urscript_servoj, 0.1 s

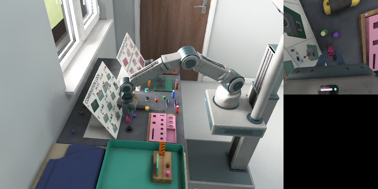R joints -24 51 -13 71 13 58 111, 670 185 57, 1 1 -100, -98 21 -1, 30. Torso joints 469. Base. Camera 492 1189 1005, 7 -79 -61, -100 -9 0
servoj([-0.4228, 0.8937, -0.2331, 1.2421, 0.2195, 1.0197, 1.9433])
rq_move(185)
set_torso([0.469])
set_base([0.000, 0.000, 0.0000])

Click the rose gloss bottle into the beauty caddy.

servoj([-0.4216, 0.9105, -0.2302, 1.2500, 0.2242, 0.9934, 1.9401])
set_base([0.000, 0.000, 0.0002])
